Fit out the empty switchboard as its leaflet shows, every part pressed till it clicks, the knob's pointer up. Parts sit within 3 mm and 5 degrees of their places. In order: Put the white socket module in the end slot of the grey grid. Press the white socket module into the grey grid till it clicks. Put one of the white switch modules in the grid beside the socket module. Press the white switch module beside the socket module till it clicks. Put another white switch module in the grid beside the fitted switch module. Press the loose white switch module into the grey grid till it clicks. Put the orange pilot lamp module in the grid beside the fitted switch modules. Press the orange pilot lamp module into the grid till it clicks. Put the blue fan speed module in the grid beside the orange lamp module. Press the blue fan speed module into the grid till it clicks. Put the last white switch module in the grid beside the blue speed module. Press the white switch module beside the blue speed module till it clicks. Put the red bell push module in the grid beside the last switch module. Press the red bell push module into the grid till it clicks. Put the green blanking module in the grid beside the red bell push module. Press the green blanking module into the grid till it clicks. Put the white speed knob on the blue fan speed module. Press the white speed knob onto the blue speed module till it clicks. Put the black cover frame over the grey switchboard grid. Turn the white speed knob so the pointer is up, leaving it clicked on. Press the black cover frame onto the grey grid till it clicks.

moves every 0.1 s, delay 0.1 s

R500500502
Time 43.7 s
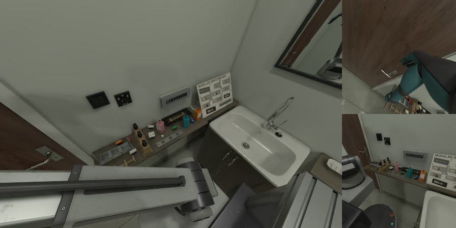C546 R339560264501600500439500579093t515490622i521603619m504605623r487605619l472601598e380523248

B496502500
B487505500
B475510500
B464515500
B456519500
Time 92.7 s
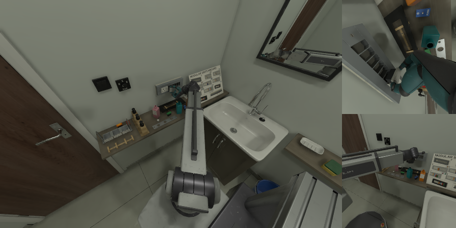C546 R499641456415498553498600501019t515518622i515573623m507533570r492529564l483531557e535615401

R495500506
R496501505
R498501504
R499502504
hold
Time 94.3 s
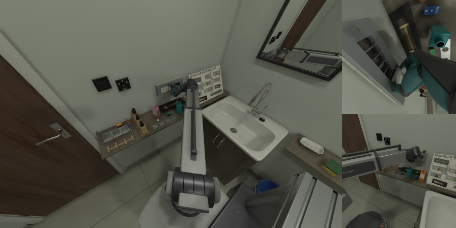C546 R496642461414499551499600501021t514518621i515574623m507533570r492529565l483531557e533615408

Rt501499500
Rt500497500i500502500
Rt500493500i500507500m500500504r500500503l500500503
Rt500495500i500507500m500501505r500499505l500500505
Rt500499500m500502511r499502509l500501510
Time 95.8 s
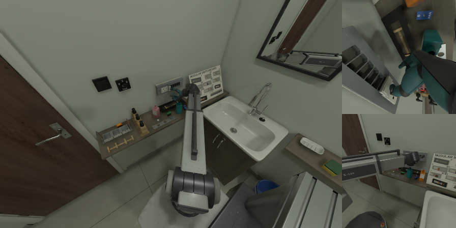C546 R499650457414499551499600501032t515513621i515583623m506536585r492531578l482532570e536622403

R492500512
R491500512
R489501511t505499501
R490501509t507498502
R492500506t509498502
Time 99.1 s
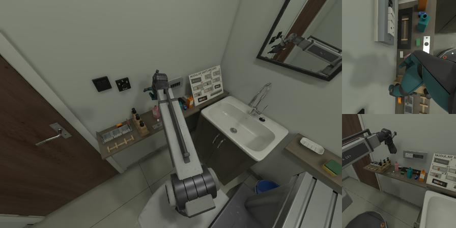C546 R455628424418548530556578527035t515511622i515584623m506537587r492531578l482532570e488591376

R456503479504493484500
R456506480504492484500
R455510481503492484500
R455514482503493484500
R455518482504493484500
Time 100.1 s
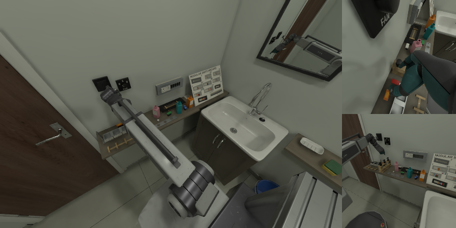C546 R409646403453585522579530553035t515511622i515584623m506537587r492531578l482532570e432599358

R465539490502494487500
R470543492501495488500
R475544493500496488500
R484539496500498490500
R492530498500499493500
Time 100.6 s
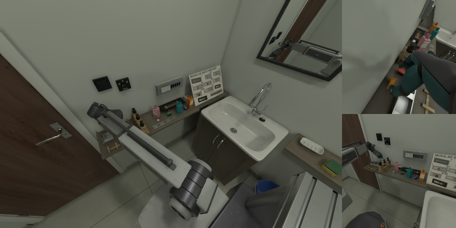C546 R396666399473594521579510560035t515511622i515584623m506537587r492531578l482532570e412615354

R498517500
R500507501499500499500
hold
R500501501500500500500
hold
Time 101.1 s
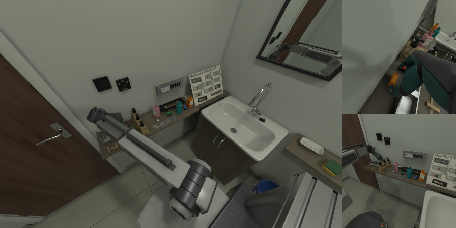C546 R395673399477595520579506561035t515511622i515584623m506537587r492531578l482532570e407623354

hold
hold
hold
R501500501
R502500501
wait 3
R501508501
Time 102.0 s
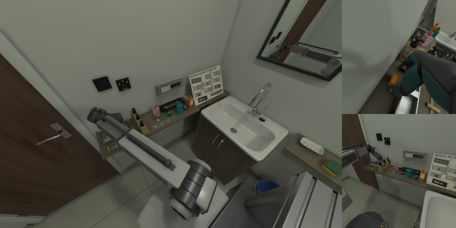C546 R396673399477595521579506561035t515511622i515584623m506537587r492531578l482532570e407623354

R502516501
R502518501
R501515501
R501514501
R501512501
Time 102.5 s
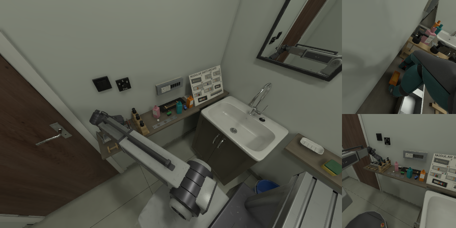C546 R396679399477595521579506561035t515511622i515584623m506537587r492531578l482532570e408629354

hold
R500502501
hold
hold
R501501501i500499500
R501502501t499503500i500496500
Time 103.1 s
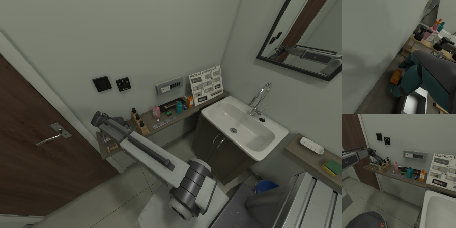C546 R396683399477595521579506561034t515511622i515584623m506537587r492531578l482532570e408632354

R500502501
Rt500504500i500495500
Ri500495500
Ri500494500
Rt500502500i500495500
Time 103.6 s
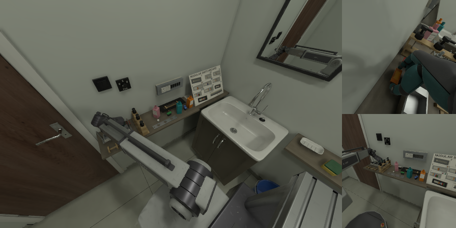C546 R396683399477595521579506561027t515515622i515577623m506537587r492531578l482532570e408632354

R501497501t500503500i500495500
R501484501501500502500i500497500
R502469500502500504500t501505499i501494500m500499499r500500499
R504456500501498506500t501513497i502486498m500498496r500499496l501500497
R507448501500496507500t501519495i502479496l501499496
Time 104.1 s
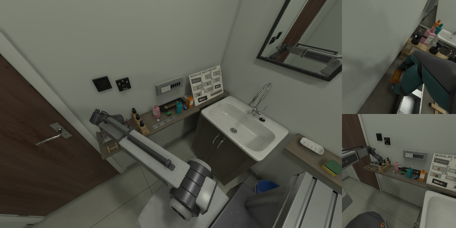C546 R396674399473594522579508561023t515517622i515573623m506536586r492531578l482532570e409627353

R511446501497493507500m500498496r500499496l502499496
R516447501495490507500t502522495i503478496m500498496r500499496l502499496
R523449503492486508500i503479496m500498496r500499496l501500496
R529453505490482508500m501499496r500499496l501499496
R535462508489477508500m501499496r500499496l501499496
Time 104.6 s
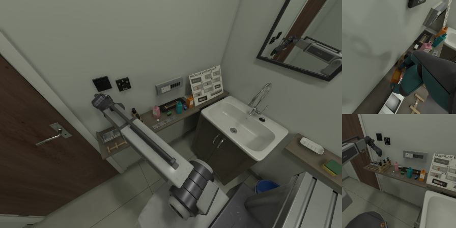C546 R404646398458590507564524573020t515517622i516571623m506533580r492530572l484531563e425601355

R539470511490473509500m500499496r500499496l500500497
R540478513492472510500m500499496r500499496l500500498
R539485513494471511500m500499496r500499496l500501498
R538491513497471512500
R537493514501472513500m500500497r500500497l500501499
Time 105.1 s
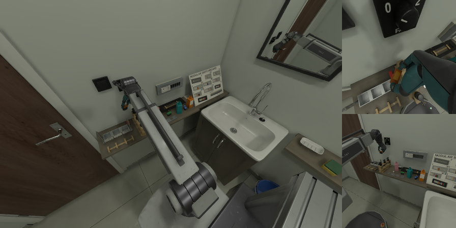C546 R420635401448580470517544588019t515517622i515571623m507532574r492528567l483531558e454591368

R537496515504473514500
R536497515507474516500
R536499515510476517500m500501498r500501498
R536500515513478518500
R536501516516481519500
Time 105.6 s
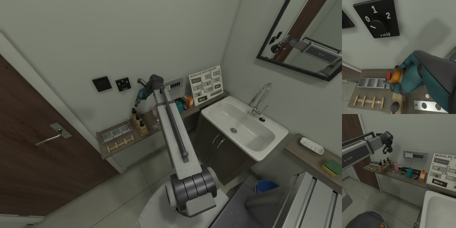C546 R440633408446570454463529588020t515517622i515571623m507532571r492528565l483531557e483596382

R536501516518484520500
R536502515520487520500
R536503515522490519500
R536504516524494519500
R536505517525497519500
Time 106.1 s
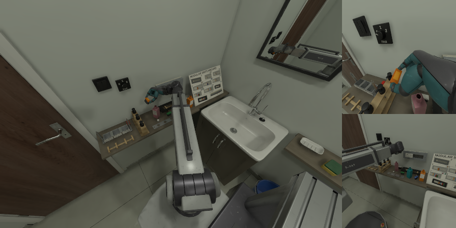C546 R459633416432564464440479577020t515517622i515571623m507533570r492529565l483531557e509610389

R536506517526501517500
R536506518526504516500
R537506518526506515500
R537507520526509514500
R537508521526512513500
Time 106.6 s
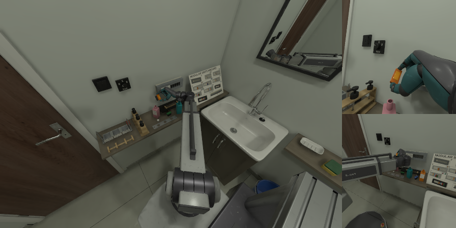C546 R478635426414550498457430557020t515517622i515571623m507533570r492529565l483531557e529627390

R537508523525514511500
R538508526524516510500
R538509529523518509500
R536510533523520507500
R532509536521520506500
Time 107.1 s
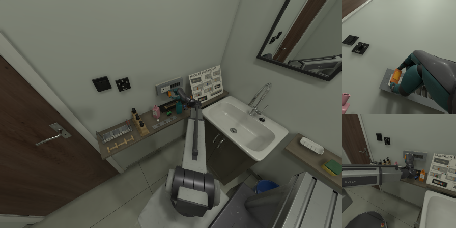C546 R499638441412524541486404526020t515517622i515571623m507533570r492529565l483531557e542646393

R519508533517516505500
R506505527513512503500
R496502518507507502500
R493501511
R494500506
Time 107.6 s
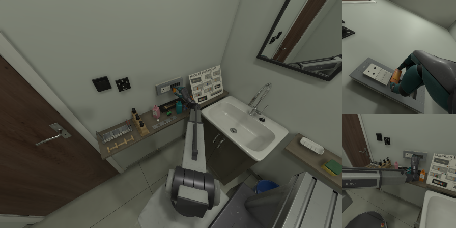C546 R507640455423506564496400504020t515517622i515571623m507533570r492529565l483531557e543658402

R496500504
R497500503
R497500503
hold
hold
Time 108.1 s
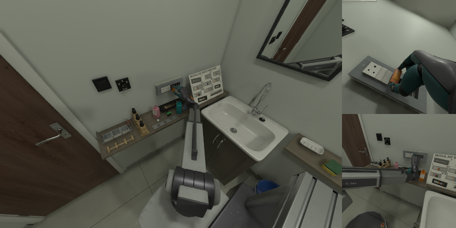C546 R505640457423506564496400504020t515517622i515571623m507533570r492529565l483531557e542658404

R499500501
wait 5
R498500500
R497500500
hold
hold
hold
R497501505500500501500
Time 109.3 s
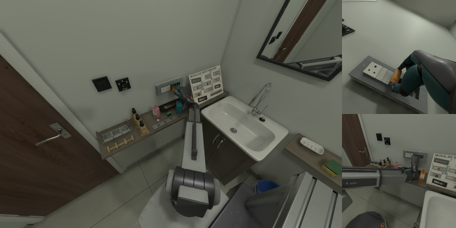C546 R505640457423506564496400504020t515517622i515571623m507533570r492529565l483531557e541658404

R495502509500501503500
R494502510
R495501508
R496499505
R496499502
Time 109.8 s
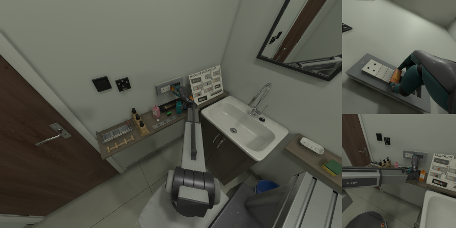C546 R503641461423504564499400504020t515517622i515571623m507533570r492529565l483531557e539659407

R495499502
R495499503
R496499504
R497500505t499521495i503478495r499500498
R498501503
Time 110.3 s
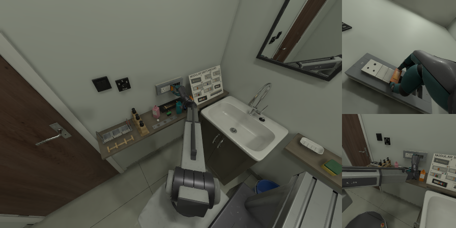C546 R502640462424504564498400505020t516517622i515571623m507533570r492529565l483531557e538659408

hold
hold
hold
R496500505
R493500509t502516497i502483497r500500499
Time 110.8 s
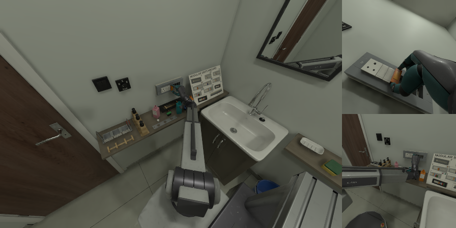C546 R502640462424504564499400504020t514517622i515571623m507533570r492529564l483531557e538659408

R494501508t500505499i500495499
Rt499500500i500501500r499500500l500500499
Rt500499500r499500500l499500500
Ri501500500r500500499l500500501
Rt500499500i501500500r501500500l501500501
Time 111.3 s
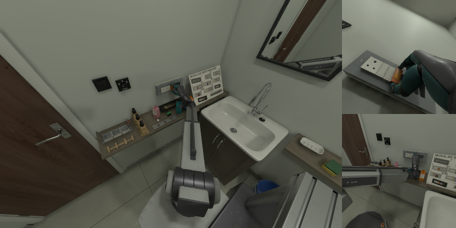C546 R501640464424504564499400504023t514516622i515574623m507533570r492529564l482531557e537659410

Rt500497500i500502500l501500500
Rt500493500i499508500m500500505r500500503l500500502
Rt500495500i499511500m499501510r500499505l500499506
Rt500498500i499512499m499502511r499502509l500500510
R499500501t501502500i500508499m500502506l500500505
R503500495m500503505r500501504l500502508
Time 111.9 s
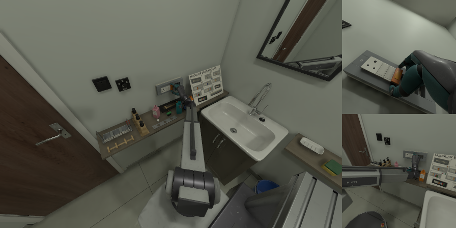C546 R500640464424504564499400504034t514510622i515585623m506534580r492529572l482531564e537659410

R507499488i500501500m500501503r500501503
R507497488t500501500i500497500m500501505r500501503l500501504
R504493492i500495500m500501502l500501502
R502483497m500501502r500501501
R500475501l500500501
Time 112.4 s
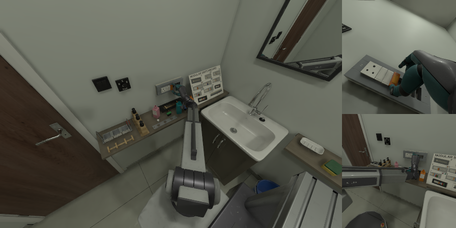C546 R503638460424504564499400504033t515512622i515584623m507536585r492531577l482532570e539658406

R497482504m500500501
R495493507
R493500510
R491501512
R489501513
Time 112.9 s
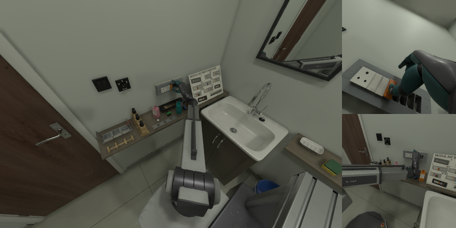C546 R502632462424505564498400505032t517513622i515583622m507536587r492532578l482532570e538652408

R489501512t497500501
R490501510
Rt494501501
hold
Rt493501500
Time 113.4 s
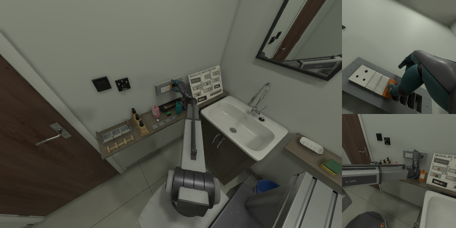C546 R504632464424507564497400507032t519512622i515583622m507536587r492532578l482532570e539651410

R491501507t494501500i500495500
R498501496502501501500t496504500i500491500
R508502483502503500500t497507500
R524504470501504496500t499503500i500498500
R536507464500504492500t500503500i500495500m500499499r500499499l501500500
R539511468499503487500t500497500i500501500m500500501r500499500l501500501
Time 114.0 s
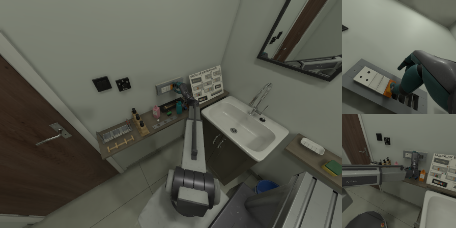C546 R507633457426509567494400506023t515517622i515575623m507536586r492532578l482532570e542650400

R538515475498502483500t500500501i500498500m500500501
R534516482497501481500t500502500
R528516488497499481500
R522515492497497481500t500504500r500500499
R518513495496497481500t500504499i500498500m500500499l500501500
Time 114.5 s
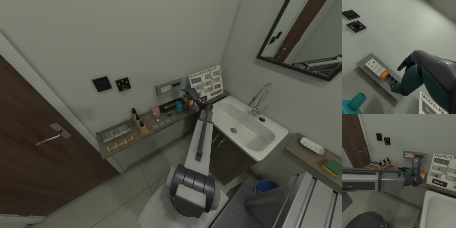C546 R526641444434531569466406510021t515519622i515573623m507536587r492531579l482532571e560645387

R515512497496496482500t501511498i501490499m500499497r500499497l501500498
R512511498496495482500t500502500i499500500m499500500r499500500l500501500
R510511500495495482500t500504500i500498500m499500500r500500499
R508510500494495482500t499496501i499506501m500501501r500501501
R506510501494495482500
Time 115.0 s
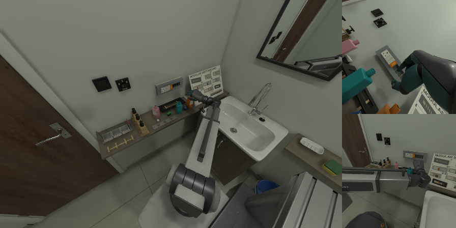C546 R534649442444556561437424512012t516525621i515569622m506536586r491531578l482532570e570637389

R505510502495494482500
R503511503494493483500
R502511504494493483500
R500511505494494483500
R499511505493494483500
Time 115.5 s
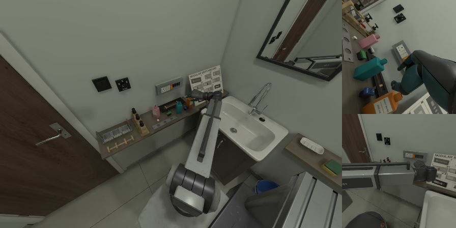C546 R538655442459577548415449510017t515522622i515573623m506537586r492532579l482533570e571628396

R497511505493493483500
R496513507493492484500
R494514508492492484500
R491515509492493484500
R488517509492492485500
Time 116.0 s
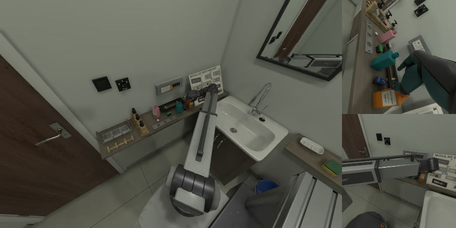C546 R537663445479592533403477503017t515522622i515573623m506537586r492532579l482533570e565621408

R487520510492492486500
R489521509493494489500
R492518506494496492500
R496512502
R498505501499499498500
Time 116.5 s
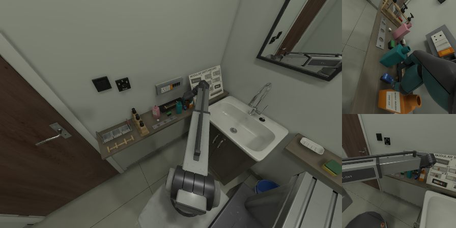C546 R533673448497598519400499492017t515522622i515573623m506537586r492532579l482533570e554623421

R499502500
R499500500500500500500
R499500500
hold
hold
